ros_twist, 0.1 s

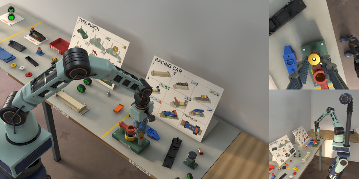R 427 -342 114, 1 0 -100, -100 10 -1, 31. Base. Camera -517 -988 1414, 60 44 -67, 60 -80 2

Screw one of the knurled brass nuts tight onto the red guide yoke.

twist: {linear: {x: 0.005, y: -0.001, z: -0.001}, angular: {x: 0.00, y: 0.00, z: -2.09}}
gripper: {position: 0.020}
cmd_vel: {linear: {x: 0.000, y: 0.000}, angular: {z: 0.00}}
